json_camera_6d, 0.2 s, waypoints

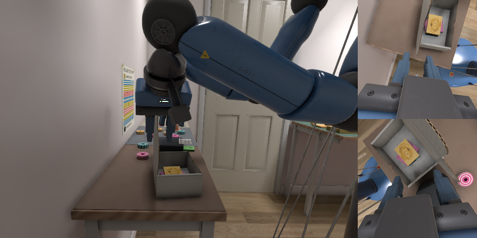R -25 12 665, -11 97 -23, -93 -2 36, 62. L -42 32 416, -13 73 67, 98 1 18, 30. Base. Camera 1077, 4 -98 -17
{"right": {"position": [-0.025, 0.012, 0.665], "rotation": [-0.340, -0.252, -0.906, -0.934, -0.024, 0.357], "gripper": 0.062}, "left": {"position": [-0.042, 0.032, 0.416], "rotation": [-0.120, -0.682, 0.722, 0.984, 0.014, 0.176], "gripper": 0.030}, "base": [0.000, 0.000, 0.000]}

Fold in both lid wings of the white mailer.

{"right": {"position": [-0.056, -0.014, 0.693], "rotation": [-0.062, -0.314, -0.947, -0.998, 0.006, 0.063], "gripper": 0.030}, "left": {"position": [-0.042, 0.031, 0.416], "rotation": [-0.120, -0.682, 0.721, 0.984, 0.014, 0.176], "gripper": 0.030}, "base": [0.000, 0.000, 0.000]}
